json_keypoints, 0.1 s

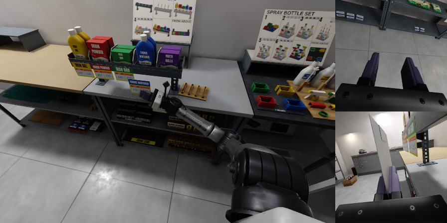R 506 -540 917, 93 16 34, 17 -99 -1, 0. L 129 758 802, 6 88 -46, 99 0 13, 44. Base. Head -69 46. Camera 189 -75 1350, 25 -65 -72, -93 -36 0
{"right": {"points": [394.5, -558.3, 875.9, 504.1, -529.8, 916.8, 507.5, -549.5, 916.6]}, "left": {"points": [122.8, 651.8, 858.0, 161.3, 758.1, 806.6, 97.6, 757.8, 798.3]}, "base": [0.0, 0.0, 0.000], "head": [-1.202, 0.800]}

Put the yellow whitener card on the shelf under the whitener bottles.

{"right": {"points": [390.6, -595.1, 894.4, 500.3, -566.8, 935.2, 503.6, -586.5, 935.0]}, "left": {"points": [123.5, 651.9, 858.1, 162.0, 758.3, 806.8, 98.3, 758.0, 798.5]}, "base": [0.0, -0.1, 0.000], "head": [-1.200, 0.800]}
